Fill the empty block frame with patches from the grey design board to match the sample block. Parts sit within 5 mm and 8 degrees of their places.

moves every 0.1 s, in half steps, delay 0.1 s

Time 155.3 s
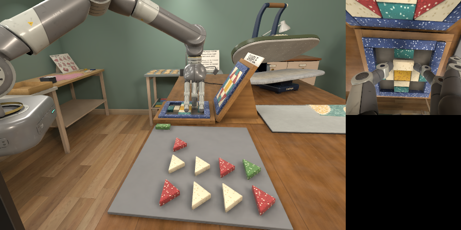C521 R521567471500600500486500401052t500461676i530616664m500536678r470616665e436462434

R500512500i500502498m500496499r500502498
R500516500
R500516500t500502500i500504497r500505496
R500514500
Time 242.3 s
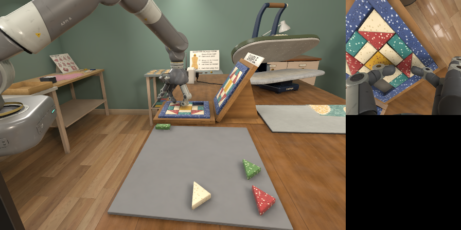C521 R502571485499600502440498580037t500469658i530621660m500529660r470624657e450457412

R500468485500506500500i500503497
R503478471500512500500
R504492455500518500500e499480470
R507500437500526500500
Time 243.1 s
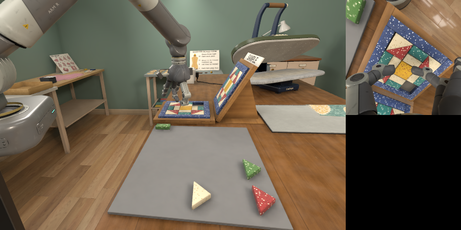C521 R504566463500600502468498595037t500469658i530625657m500529660r470624657e446446398

R514500410500538500500
R515500412499538502500
R518500411499538502500
R517500413500538500500
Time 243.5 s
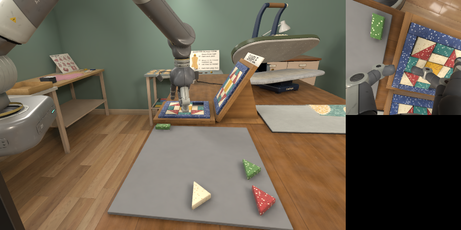C521 R507566444500600502497498600037t500469658i530625657m500529660r470624657e443441390

R518500411498538499500
R519500412497536501500
R521500412499536502500
R521500412500538500500
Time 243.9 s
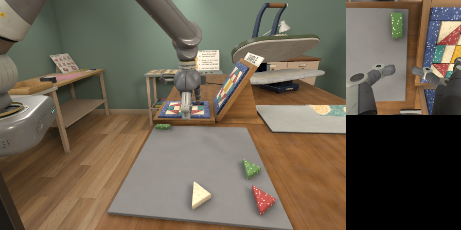C521 R511566424501600502526498597037t500469658i530625657m500529660r470624657e441438383

R521500412500538500500
R523498415500538500500
R525500414500538500500
R525500414500538500500
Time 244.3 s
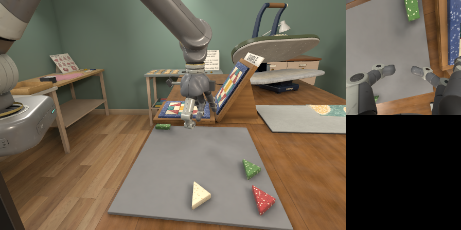C521 R516566405501600502553498585037t500469658i530625657m500529660r470624657e441437377

R525500415500536500500
R527500414498536499500
R527500414497538501500
R529500415500538500500
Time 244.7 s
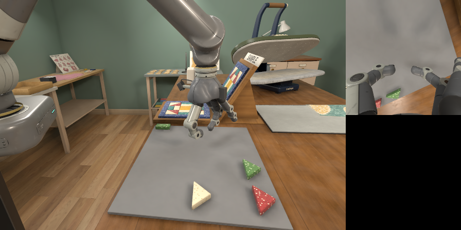C521 R522566385501600501575498566037t500469658i530625657m500529660r470624657e443438372

R531500415500538500500
R529500415500538500500
R530500417500538500500
R530500417500536500500
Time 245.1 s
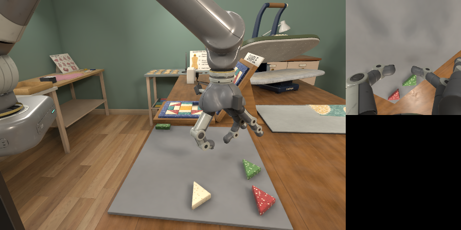C521 R528566366501600501591498541037t500469658i530625657m500529660r470624657e446442366

R533502416498536499500
R533506416498538499500
R534508418501538498500
R532514424501536498500
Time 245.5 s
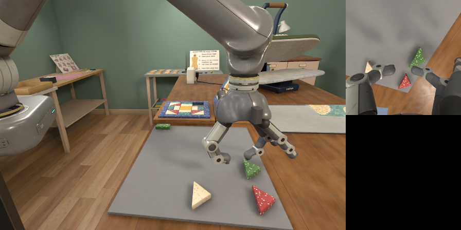C521 R536567348501600500599499513037t500469658i530625657m500529660r470624657e452448361

R531516430498532499500
R524516443498526499500
R520514458501520498500
R513510473501512498500
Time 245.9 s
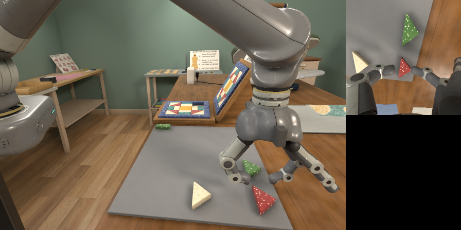C521 R542570334501600500599499490037t500469658i530625657m500529660r470624657e457455356

R507506483498506499500
R502502494
R500500500500500500500
hold
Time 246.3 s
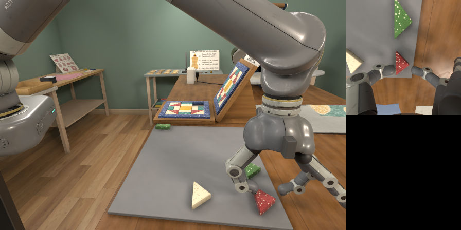C521 R543572331501600500599498485037t500469658i530625657m500529660r470624657e458457356

hold
hold
R500500500
hold
hold
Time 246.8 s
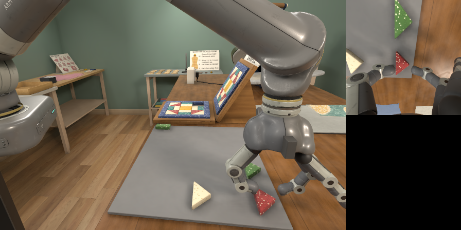C521 R543572331502600500599498485037t500469658i530625657m500529660r470624657e458457356

R500506500
R498512499
R498518499
R500518500
R499512502
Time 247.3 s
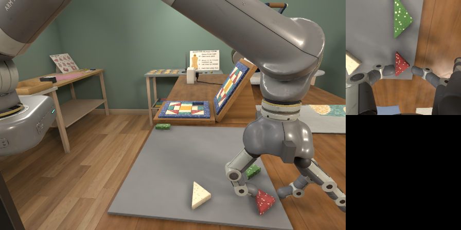C521 R543575330501600500599499485037t500469658i530625657m500529660r470624657e459459355

R499506502
hold
hold
hold
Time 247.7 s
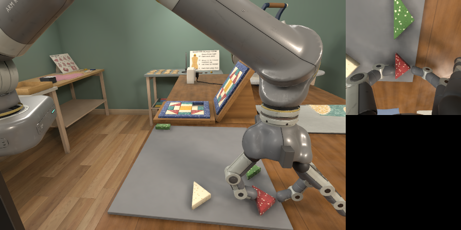C521 R543576331502600500599498485037t500469658i530625657m500529660r470624657e459459355

Rt500505500m500494500
hold
Rt500505500
Rt500499499m500499499
Rt500501499i500497502m500495498r500498502
Rt500501498i500493506m500494497r500493506
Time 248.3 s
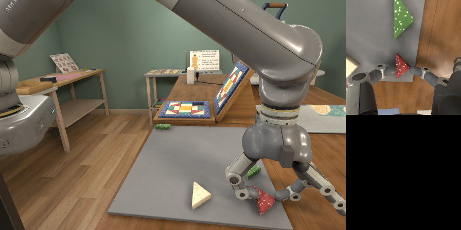C521 R543576331502600500599498485031t500471658i530624658m500525661r470624657e459459355

R500498500t500503499i500493506
Ri500492506r500492506
R500492500i500492506r500492506
R500484500i500492506r500492506
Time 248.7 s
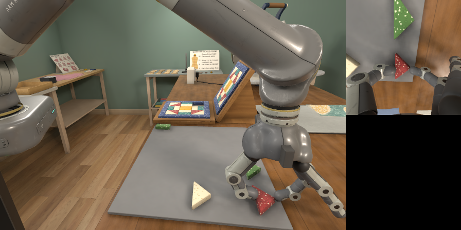C521 R543575331502600500599498485031t500471658i530614665m500524660r470615665e459458355

R499474502500502500500i500492505r500492505
R498466508500504500500i500493505r500493504
R494462519500508500500
R492462533500516500500i500495503r500496503
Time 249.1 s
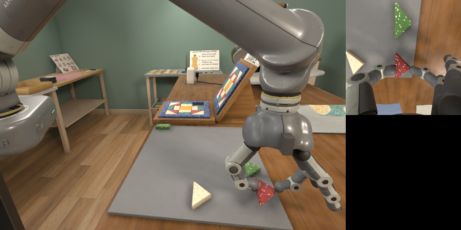C521 R542568333502600500598498482031t500471658i530607671m500524660r470606670e456455357

R488468551500522500500i500499501
R485482567500528500500
R485492575499534502500
R484498579499536502500i500502499r500500499
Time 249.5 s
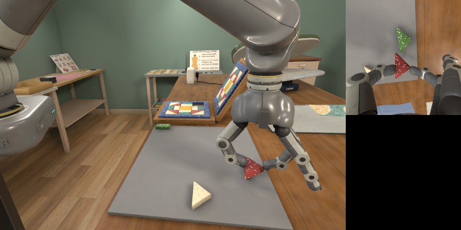C521 R539564346502600499592498461031t500471658i530606672m500524660r470603673e453449366

R482500584500536500500
R482500584500536500500i500503498r500500499
R482500584500538500500i500504497
R484500583502538501500
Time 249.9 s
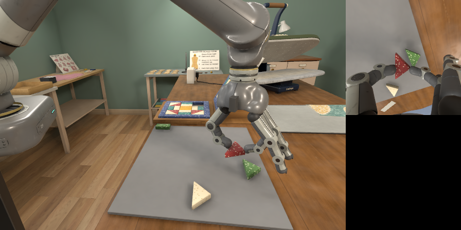C521 R536564365502600499577498436031t500471658i530609670m500524660r470603672e450445378

R484498583501536503500i500501499r500500501
R484500583499536502500i500498501
R486500586500536500500
R486500584500538500500i500497502
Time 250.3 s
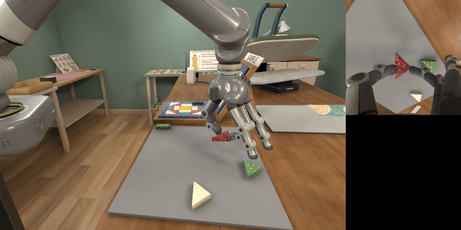C521 R532564383501600499556499417031t500471658i530608669m500524660r470603672e447444389

R486500584500538500500i500497502e487498542
R486500584500536500500
R488500584500536500500
R488500584500538500500
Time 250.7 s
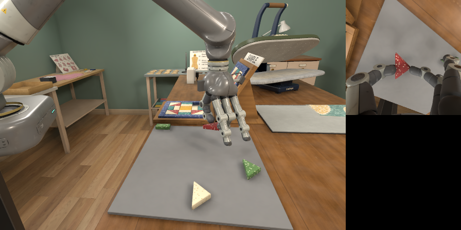C521 R529564402501600498530498405031t500471658i530606671m500524660r470603673e444444399

R488500584502538501500
R488500584502536501500
R491500583500536500500
R490500585500536500500
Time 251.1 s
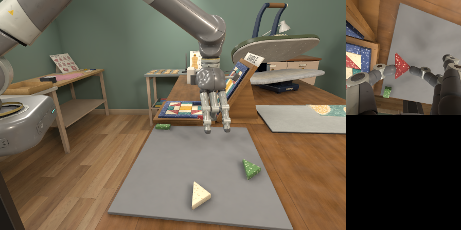C521 R527564421500600499501499400031t500471658i530606671m500524660r470603673e441447410

R490500585500538500500
R490500585500538500500
R492500584501536498500
R492500584501536498500
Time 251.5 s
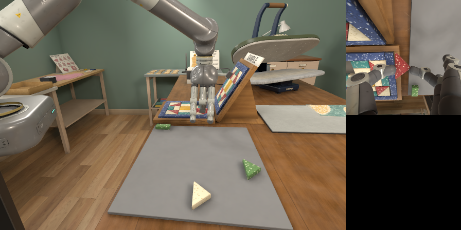C521 R525564440500600499472499404031t500471658i530606671m500524660r470603673e439451420

R492500584500538500500
R492500584500538500500
R492502586500536500500
R492506584502536501500
